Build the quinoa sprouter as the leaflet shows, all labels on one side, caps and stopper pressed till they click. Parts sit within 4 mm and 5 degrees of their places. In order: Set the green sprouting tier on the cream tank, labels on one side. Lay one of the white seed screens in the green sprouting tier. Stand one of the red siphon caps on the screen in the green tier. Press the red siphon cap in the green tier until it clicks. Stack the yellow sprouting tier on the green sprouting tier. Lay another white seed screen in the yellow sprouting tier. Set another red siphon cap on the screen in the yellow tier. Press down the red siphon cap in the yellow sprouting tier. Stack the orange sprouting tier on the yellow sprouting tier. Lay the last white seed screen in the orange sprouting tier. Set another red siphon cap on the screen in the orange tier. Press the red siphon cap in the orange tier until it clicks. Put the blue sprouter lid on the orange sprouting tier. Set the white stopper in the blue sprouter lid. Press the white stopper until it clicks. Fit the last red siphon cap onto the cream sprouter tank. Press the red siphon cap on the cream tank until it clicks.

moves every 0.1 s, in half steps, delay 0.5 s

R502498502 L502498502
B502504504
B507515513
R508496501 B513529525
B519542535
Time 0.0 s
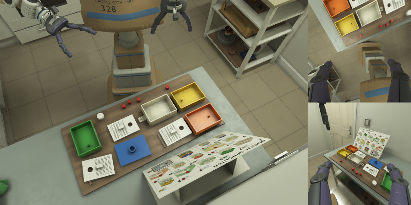C560 R426667416581534452451493413126t500426646i500574647e320649475 L515662427500600500400500491126t500575646i500426647e540595479

B522550541
B522550542
B521547540
B516536531
B511523520
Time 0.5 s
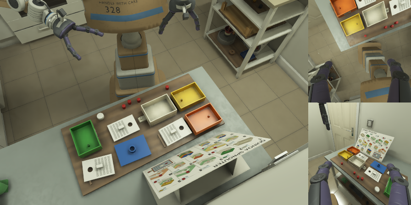C560 R438667411583533456456493411126t500426646i500574647e328648467 L527661427500600500401500486126t500575646i500426647e547595480

hold
L490496502
hold
hold
hold
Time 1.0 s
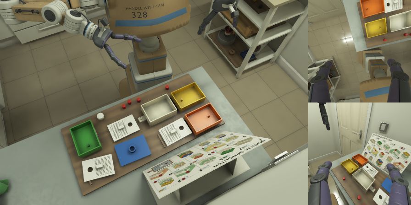C560 R477667402588534467468493406126t500426646i500574647e359649443 L563662430499600500404500473126t500575646i500426647e575595486

hold
hold
hold
Rt500499499i500501499
Rt500493496i500508496
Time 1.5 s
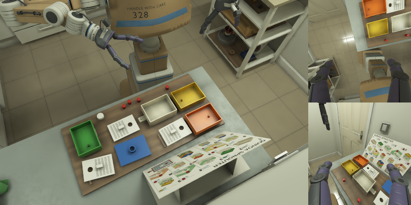C560 R478667402589534468469493405126t500426646i500574647e363649441 L563662430500600500404500473126t500575646i500426647e578595486

Rt500483490i500518491
Rt500477484i500524485
Rt500480484i500521485
hold
hold
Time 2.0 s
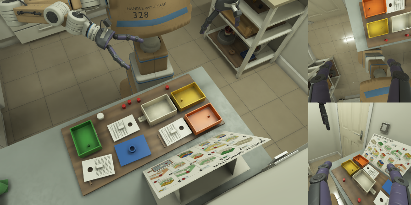C560 R478667402588534468468493405126t500425646i500574646e363649441 L563662430500600500404500473126t500575646i500426647e578595486

Ri500503498
hold
R501502496504504503500t500510508i500489507
R493516483511514506500t500512510i500487508
R489528470519524511500t500512510i500488507
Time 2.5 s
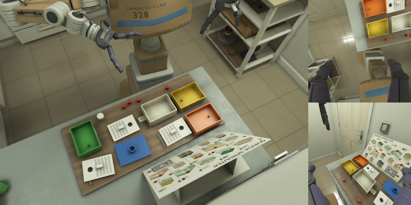C560 R478667402588534468468493405126t500399627i500600630e363649441 L563662430500600500404500473126t500575646i500426647e578595486

R489530466520530513500i500495503
R491526468520532513500t500507504i500491505
R492524472518532513500t500502502i500498502
R492522474518532515500t500506503i500490505
R492522474518534515500t500517507i500472509
R490520476516534515500t500503502i500494503
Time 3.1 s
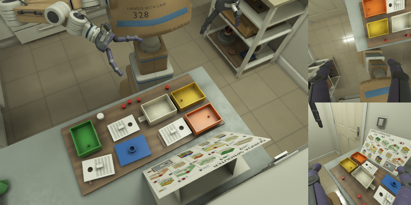C560 R476670398584540463460499408126t500409635i500591636e364647439 L563662430500600500404500473126t500575646i500426647e578595486

R487520478514534514500t500511505i500482506e555444474
R485518479512536514500t500490496i500516495
R481518481510538512500i500513495
R476520482511538510500
R471522481509538509500
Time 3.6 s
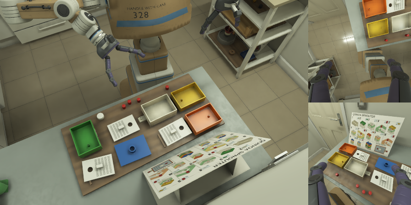C560 R473678389566557450436508424126t500420642i500577643e373637431 L563662430500600500404500473126t500575646i500426647e578595486

R464522482505538507500
R460522484503538505500e541472494
R454524485502540502500e543470499
R452522484500540500500e537478496
R450524484500540498500e535482495
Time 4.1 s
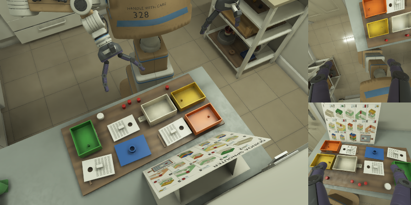C560 R468684383541569440414507449126t500416640i500582642e387625425 L563662430500600500404500473126t500575646i500426647e578595486

R448526482500540498500e531486495
R448526482501538496500e526498492
R449526480501540494500
R451528478501540494500
R453530476503538494500
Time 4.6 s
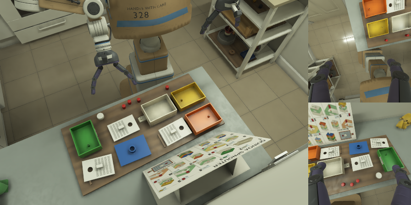C560 R456691377517572432402506482126t500415640i500584641e396619424 L563662430500600500404500473126t500575646i500426647e578595486

R459530475503538494500
R462530474505538495500
R464532470507538497500
R466532468507538497500
R471534467509538497500
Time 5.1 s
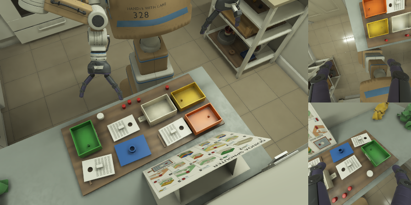C560 R442699371495572431402511518126t500415640i500584641e402619421 L563662430500600500404500473126t500575646i500426647e578595486

R475536464510536498500
R478538460510536498500
R478540460510536498500
R479542456512536500500
R477546454512536502500
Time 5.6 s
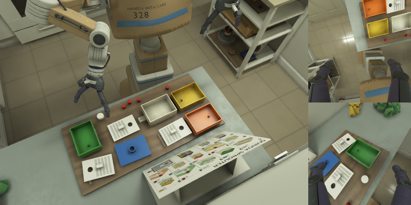C560 R431708363476576440415513551126t500415640i500584641e406625416 L563662430500600500404500473126t500575646i500426647e578595486

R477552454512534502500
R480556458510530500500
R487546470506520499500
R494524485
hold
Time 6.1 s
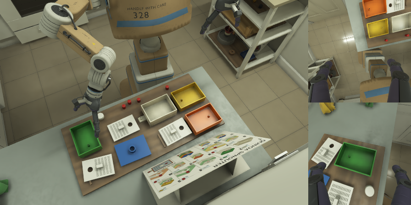C560 R424720353460582460437507577126t500415640i500584641e417635409 L563662430500600500404500473126t500575646i500426647e578595486

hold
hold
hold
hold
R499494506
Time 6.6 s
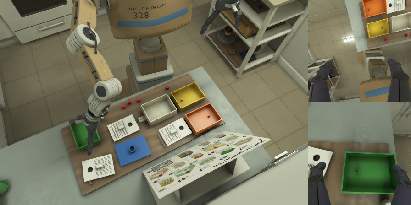C560 R420732343453585477456500590126t500415640i500584641e433652405 L564662430500600500404500473126t500575646i500426647e578595486

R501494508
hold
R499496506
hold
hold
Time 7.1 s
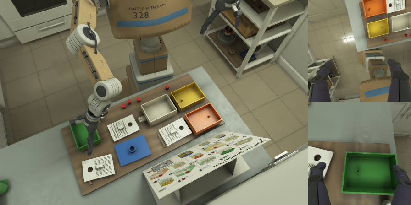C560 R420732343453585477456500590126t500415640i500584641e433652405 L564662430500600500404500473126t500575646i500426647e578595486

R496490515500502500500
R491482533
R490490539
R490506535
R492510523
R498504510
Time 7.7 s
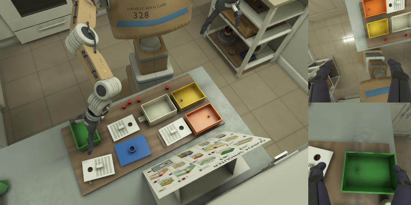C560 R420732344453585476456500590126t500415640i500584641e432651405 L563662430500600500404500473126t500575646i500426647e578595486

R501498504
hold
hold
R499508504
R499522504
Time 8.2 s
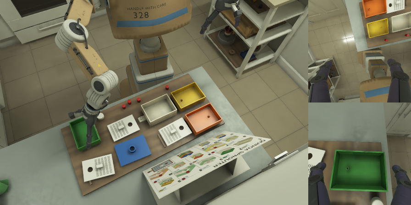C560 R417732350453585477456500590126t500415640i500584641e424647405 L563662430500600500404500473126t500575646i500426647e578595486

R499526504
R499522504
R499512504
hold
hold
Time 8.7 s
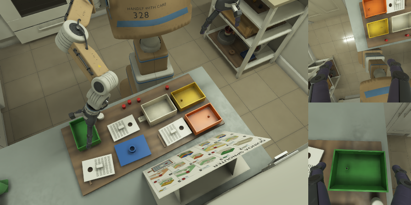C560 R417733351453585477456500590126t500415640i500584641e424648405 L563662430500600500404500473126t500575646i500426647e578595486

Rt500504502i500498501
Rt500513506i500488506
hold
Rt500505503i500490505
Rt500498499i500497501
Rt500506502i500486505
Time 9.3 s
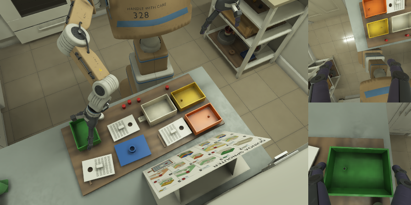C560 R417738351453585477456500590126t500415640i500584641e425651405 L563662430500600500404500473126t500575646i500426647e578595486

Rt500514505i500475507
R503482505t500517506i500474507
R511460506t500523508i500467509
R530446513500492500500t500524508i500468508
R555446523500480502500t500523507i500467508 L501498504
R570458529500470502500
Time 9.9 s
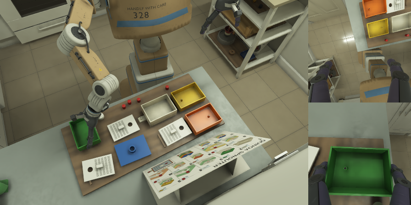C560 R417738351453585477456500590126t500421643i500577644e425651405 L563662430500600500404500473126t500575646i500426647e578595486

R576470530500466500500
R574480530500464500500
R567484527500464500500
R563486526500462498500
R559486523502462498500
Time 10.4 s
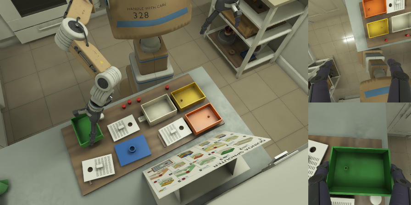C560 R423729353454585474450500587126t500424645i500577645e425644406 L563662430500600501404500473126t500575646i500426647e578595486

R559488523502464500500
R557486523500464500500
R553488522500464500500
R553488522500462500500e507486505
R553488521500462500500e507486505
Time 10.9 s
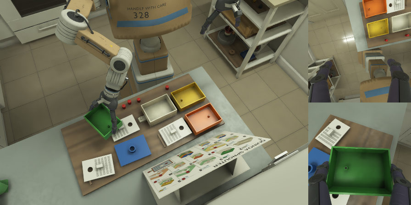C560 R442724359465584460425500566126t500424645i500577645e427638408 L564662430500600501404500473126t500575646i500426647e578595486

R553486521500462498500e505488505
R553488522500464498500
R553488521500464500500
R555488521500462500500
R557486521500462500500
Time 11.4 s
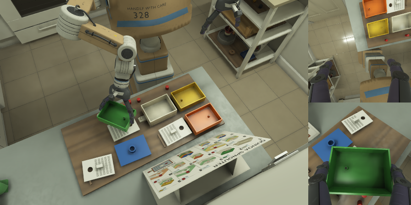C560 R457722364480585451407500538126t500424645i500577645e429634409 L564662430500600500404500473126t500575646i500426647e578595486

R557486523500464498500
R559486523500464498500
R565488524500462500500
R569490525500464500500
R573496528502466500500
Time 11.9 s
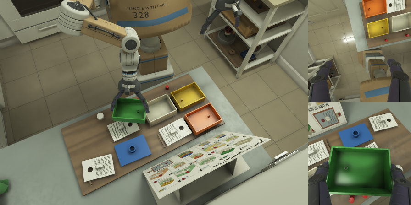C560 R472719369497585447400500504126t500424645i500577645e430631410 L564662430500600500404500473126t500575646i500426647e578595486

R567502525500472498500e532506503
R551516520500480498500
R534526513500486500500
R517522509
R505508505
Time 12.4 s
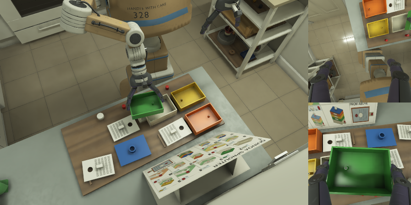C560 R489717375515585449404499471126t500424645i500577645e433630411 L564662430500600500404500473126t500575646i500426647e578595486

hold
hold
hold
hold
hold
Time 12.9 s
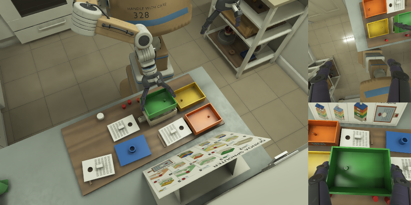C560 R502722379523585453411499455126t500424645i500577645e440633411 L564662430500600500404500473126t500575646i500426647e578595486

R498498500
hold
R498496502
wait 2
R500502500500498498500
R505508495
R503512494500498500500
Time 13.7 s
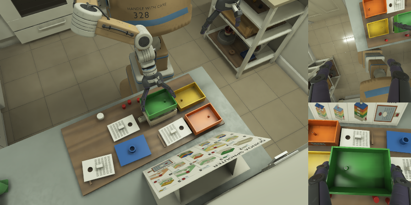C560 R502722379523585453410500455126t500424645i500577645e440634411 L564662430500600500404500473126t500575646i500426647e578595486

R502510500
R500510502
R500506502
R497504504
R497502504
R498502502
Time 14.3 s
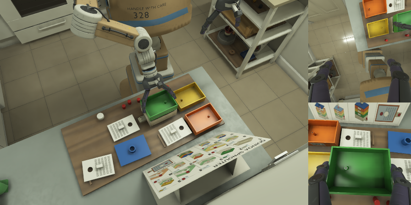C560 R503724378524585453411500454126t500424645i500577645e440635410 L564662430500600500404500473126t500575646i500426647e578595486

hold
hold
Rt500514505i500478507
Rt500503501i500495502
Rt500499499i500501499
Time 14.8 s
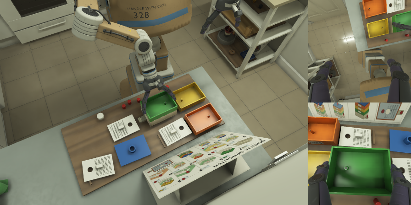C560 R503726378524585453411500454126t500424645i500577645e440637409 L564662430500600500404500473126t500575646i500426647e578595486

Rt500497498i500503498
Rt500493495i500506496
Rt500493496i500507496
Rt500495497i500504497
Rt500499500i500501500
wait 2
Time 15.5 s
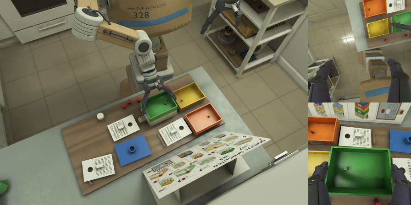C560 R503727377524585453411500454126t500421643i500579643e440637409 L564662430500600500404500473126t500575646i500426647e578595486

R500490502
R499468504t500501500
R499454504
R498464502
hold
hold
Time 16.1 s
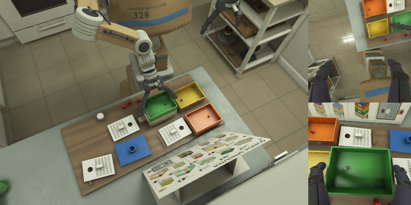C560 R503727378524585453411500454126t500415640i500584641e440637409 L564662430500600500404500473126t500575646i500426647e578595486

hold
hold
R508488485t500501501i500496502
R520480465502500498500t500510506i500486506
R529488444507500497500t500511506
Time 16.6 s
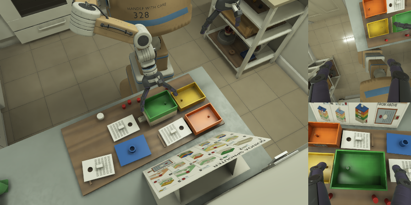C560 R503720378524585453411500454126t500416640i500584641e439633411 L564662430500600500404500473126t500575646i500426647e578595486

R535502433511500496500t500510505i500489504
R538512425511500496500t500507501i500488501
R537518429511500496500t500505500i500487500
R526518449t500505500i500489500
R512516474503498496500t500510500i500489500
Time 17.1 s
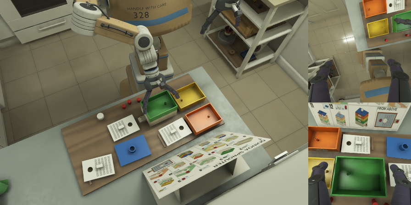C560 R505718373525585454411501454126t500421643i500577644e440633411 L564662430500600500404500473126t500575646i500426647e578595486

R504514488t500510500i500488500
R504514490502500498500t500509500i500488500
R505514491t500508500i500488500
R505514491t500507500i500488500
R503516492500500498500t500508500i500488500
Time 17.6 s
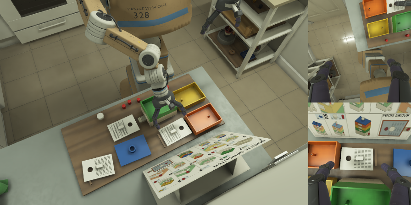C560 R514722356527589462411508455109t500432646i500559647e450642411 L564662430500600500404500473126t500575646i500426647e578595486

R501514494t500509500i500488500
R500514498t500509500i500488500
R500514500500500500500t500509500i500490500
R500512500t500509500i500495500
R498512500t500511500i500496500
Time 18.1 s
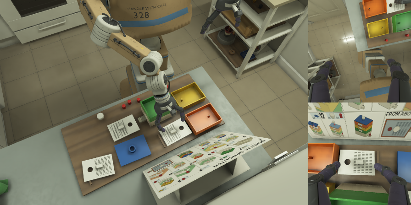C560 R516727353528589464412509454077t500447646i500541647e454647411 L564662430500600500404500473126t500575646i500426647e578595486

R498514502t500512500i500498500
R498512502t500505500
R498506502502500500500t500504499i500492498
Rt500505500i500499500
Rt500507499i500492498
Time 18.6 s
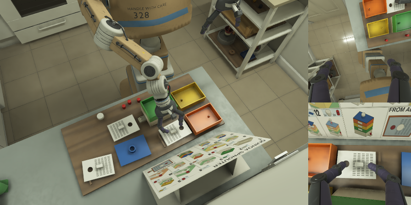C560 R517731352528589465412510454049t500461646i500527647e456651411 L564662430500600500404500473126t500575646i500426647e578595486

Rt500503500i500504501
hold
Ri500505501
hold
R497498506
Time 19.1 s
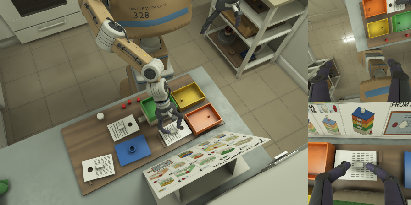C560 R517734351528590466412510454033t500472646i500522646e457654412 L564662430500600500404500473126t500575646i500426647e578595486

hold
hold
hold
R497512504
R497528504498500500500
R497530506
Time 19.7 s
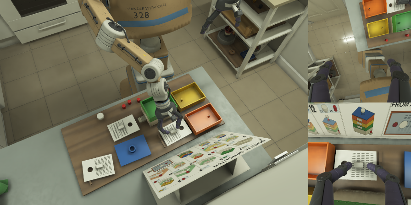C560 R517734352528590466412510454034t500474646i500525647e457653412 L564662430500600500404500473126t500575646i500426647e578595486

R497520504
hold
R497500504
hold
hold
Rt500505500i500494500
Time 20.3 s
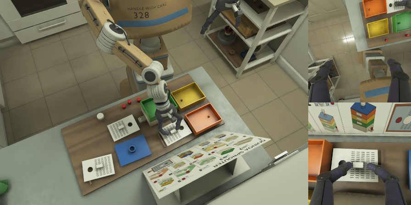C560 R517739352528589465412510454034t500474646i500525647e457656412 L564662430500600500404500473126t500575646i500426647e578595486

Rt500502500i500497499
Rt500509498i500486496
Rt500505500i500495500
hold
Rt500506498i500492497
Rt500515494i500478490
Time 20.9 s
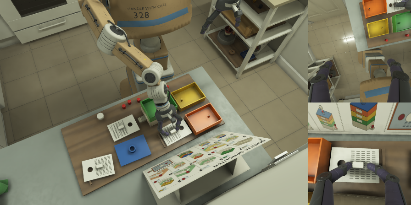C560 R517740352528589465412510454033t500475646i500524647e457657412 L564662430500600500404500473126t500575646i500426647e578595486

Rt500522490i500468483
R497494504t500521490
R497474504t500522490i500468484
R496450501
R498430502
R497418506
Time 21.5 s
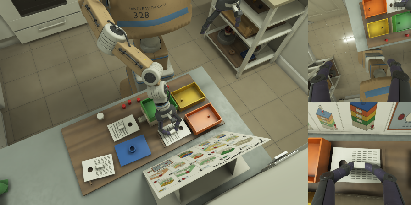C560 R517740352528589465412510454020t500481645i500518645e457657412 L564662430500600500404500473126t500575646i500426647e578595486

R492410513
R482408524499500504500
R467428545497500506500
R453450568497502508500
R448480577497502508500
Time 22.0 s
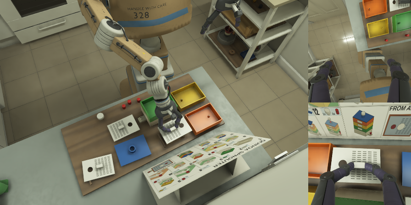C560 R517730352528589465412510454019t500481645i500517645e456652411 L564662430500600500404500473126t500575646i500426647e578595486

R448498577499500508500
R453510568499500508500
R460514561
R471520546
R479522533502500502500
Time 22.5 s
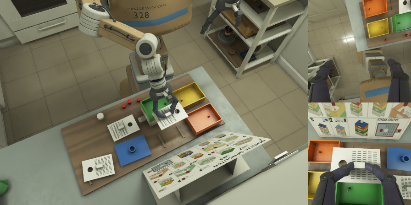C560 R509712362525589462411505455019t500481645i500517645e446635412 L564662430500600500404500473126t500575646i500426647e578595486

R489516519
hold
hold
hold
hold
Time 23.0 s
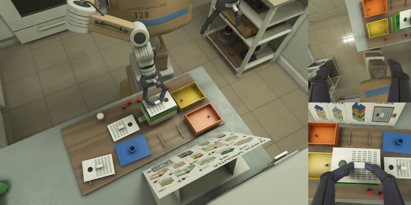C560 R499716377521589460411501455019t500481645i500517645e436631411 L564662430500600500404500473126t500575646i500426647e578595486

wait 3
R504504503e510500502
R506510503
R504510503
R500510502
R500512502
R499516504
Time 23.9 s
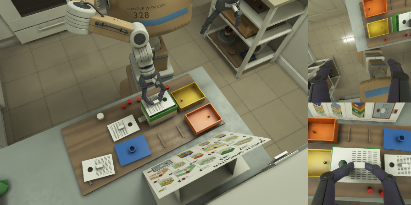C560 R498717378520590461411501455019t500481645i500517645e436631411 L564662430500600500404500473126t500575646i500426647e578595486

R497516504
R498514502
R500514502
R499516504
R499514504
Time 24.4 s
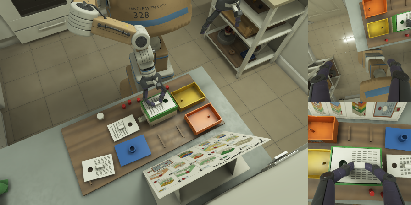C560 R500721378520590461411501455019t500481645i500517645e437633410 L564662430500600500404500473126t500575646i500426647e578595486

R498514502
R498510502
hold
R500500502
hold
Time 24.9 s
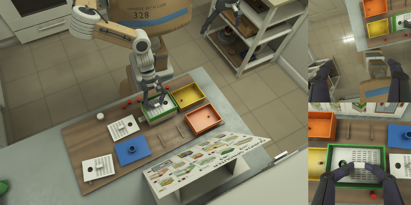C560 R500726378520590461411501455019t500481645i500517645e438636409 L564662430500600500404500473126t500575646i500426647e578595486

hold
Rt500517493i500475489 L487516494498504500500t500495500i500506500
Rt500506498i500491497 L476532488496510497500t500488500i500512500
Rt500499500i500501500 L468542483492516497500t500488500i500512500
Rt500497500i500503500 L465546480490518496500t500490500i500511500
Ri500502500 L461550478490520496500t500493500i500511500
